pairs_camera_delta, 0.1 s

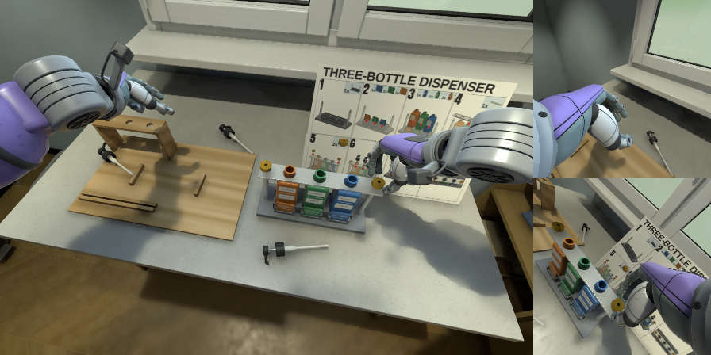R 232 3 496, 1 60 80, -20 -78 59, 33, tips 15 23 125, 24 71 125, 7 71 126, -10 40 65. L -220 -154 518, 46 12 88, 67 60 -43, 34, tips 15 -22 125, 24 -71 125, 7 -71 125, -10 -40 66. Base. Head 3 54. Camera 573, 0 -58 -81

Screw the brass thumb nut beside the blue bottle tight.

R: position x=+1 y=-1 z=+0 rotation rx=+0.0 ry=-12.2 rz=-15.2 grip=-1 thumb thumb_x=+0 thumb_y=+0 thumb_z=+0 index index_x=+0 index_y=+0 index_z=+0 middle middle_x=+0 middle_y=+0 middle_z=+0 ring ring_x=+0 ring_y=+0 ring_z=+0 | L: position x=+0 y=-1 z=+0 grip=+1 thumb thumb_x=+0 thumb_y=+0 thumb_z=+0 index index_x=+0 index_y=+0 index_z=+0 ring ring_x=+0 ring_y=+0 ring_z=+0 | base forward=+0 left=+0 turn_left=+0.0 | head pan=-0.1 tilt=-0.1
